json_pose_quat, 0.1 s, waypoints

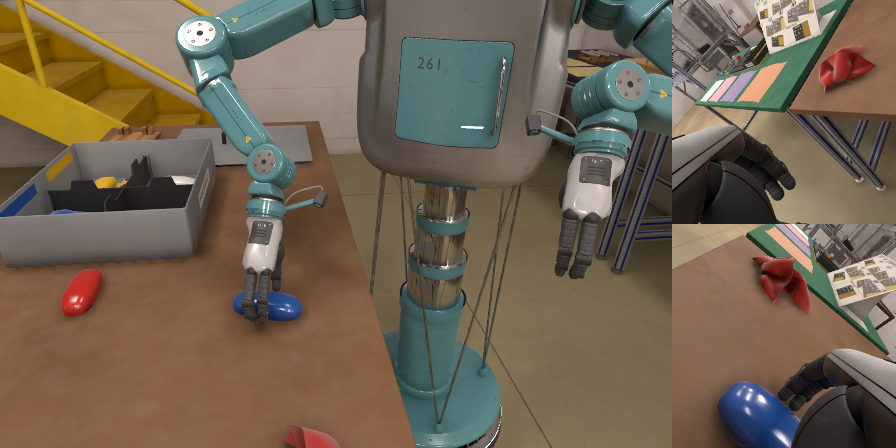R 474 -217 21, 0 0 -100, 99 16 0, 70, tips 15 4 125, 21 89 126, 4 89 125. L 425 213 172, 0 0 -100, -100 0 0, 34, tips 15 -22 124, 21 -71 125, 4 -71 125. Base. Camera 1025 112 510, -82 -31 -48, -35 94 0
{"right": {"position": [0.474, -0.217, 0.021], "rotation": [0.001, 0.647, 0.763, 0.000], "gripper": 0.070, "thumb": [0.015, 0.004, 0.125], "index": [0.021, 0.089, 0.126], "middle": [0.004, 0.089, 0.125]}, "left": {"position": [0.425, 0.213, 0.172], "rotation": [0.000, -0.707, 0.708, 0.001], "gripper": 0.034, "thumb": [0.015, -0.022, 0.124], "index": [0.021, -0.071, 0.125], "middle": [0.004, -0.071, 0.125]}, "base": [0.000, 0.000, 0.000]}

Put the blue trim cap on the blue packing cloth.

{"right": {"position": [0.474, -0.216, 0.019], "rotation": [0.000, 0.644, 0.765, -0.003]}, "left": {"rotation": [0.000, -0.707, 0.708, -0.002], "middle": [0.004, -0.072, 0.125]}}
